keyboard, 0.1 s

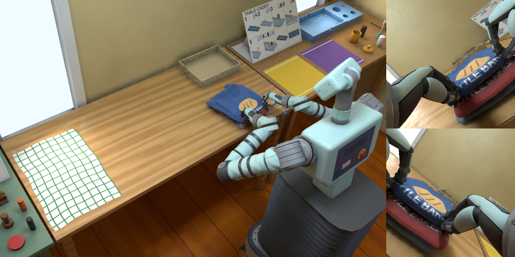R 436 1423 1509, -46 86 23, -57 -49 66, 4, tips 13 27 105, 20 41 105, 3 45 106. L 335 1423 1414, -16 87 47, 58 47 -66, 2, tips 14 -29 106, 20 -44 106, 4 -45 106. Base. Camera 1491, 4 73 68, 100 -6 0

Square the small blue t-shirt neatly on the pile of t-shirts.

R> d2 f1 s4 x4 L> d2 r1 s3 x2
